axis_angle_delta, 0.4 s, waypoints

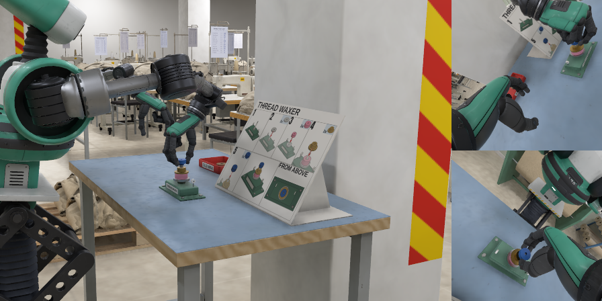R 445 -7 99, 1 -1 -100, -100 -7 0, 20, tips 15 29 124, 24 65 126, 6 64 125, -10 42 57, -22 41 52. L 454 238 147, 0 0 -100, -85 52 0, 60, tips 15 -9 124, 24 -84 125, 6 -84 125, -10 -40 66, -22 -39 60. Base. Camera -177 -1518 438, 45 88 -19, 89 -45 1

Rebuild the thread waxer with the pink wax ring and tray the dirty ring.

right rotation: 0.02 0.01 -1.00 20.2; gripper: 2.2; thumb: 0.0 -0.1 0.0; index: 0.0 0.1 0.0; middle: 0.0 0.2 0.0; ring: 0.0 0.0 0.0; little: 0.1 0.1 -0.1
left position: 0.0 0.0 0.0; rotation: -0.36 0.67 0.65 0.7; gripper: 5.9; thumb: 0.0 0.0 0.0; index: 0.0 0.0 0.0; middle: 0.0 0.0 0.0; ring: 0.0 0.0 0.0; little: 0.1 0.0 -0.2
base: 0.0 0.0 0.0
